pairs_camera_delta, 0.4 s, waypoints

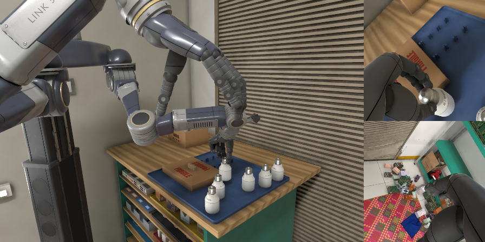R 24 -18 367, 4 97 25, 98 2 -22, 96, tips 15 -12 123, 21 106 124, 4 106 125, -13 107 122, -28 104 102. L 171 150 943, 12 95 28, 37 22 -90, 19, tips 15 -29 125, 23 -63 125, 6 -64 125, -10 -40 61, -21 -40 55. Base. Camera 510, -4 -97 -25

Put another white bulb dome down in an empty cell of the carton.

R: position x=+0 y=+0 z=+0 rotation rx=-0.1 ry=+0.0 rz=-0.1 | L: position x=-7 y=-88 z=+3 rotation rx=+0.1 ry=-0.7 rz=-0.3 grip=-15 thumb thumb_x=+0 thumb_y=-9 thumb_z=-2 index index_x=-1 index_y=+3 index_z=-1 middle middle_x=+0 middle_y=+5 middle_z=-2 ring ring_x=+0 ring_y=-1 ring_z=-3 little little_x=+0 little_y=-1 little_z=-3 | base forward=+0 left=+0 turn_left=+0.0
